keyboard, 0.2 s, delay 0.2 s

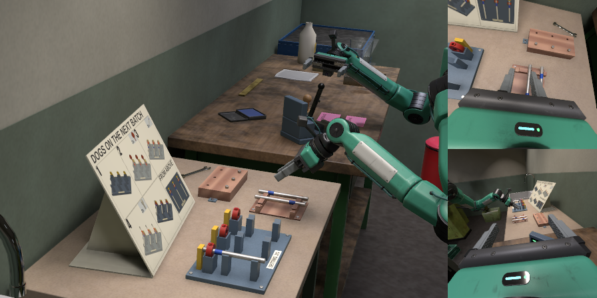R 363 516 2363, -39 7 -92, -92 -7 39, 110. L 198 695 1824, -71 67 20, 28 1 96, 34. Base. Camera 812, 2 33 94, 100 -6 0

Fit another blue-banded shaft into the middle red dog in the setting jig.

L> d8 f21 w20
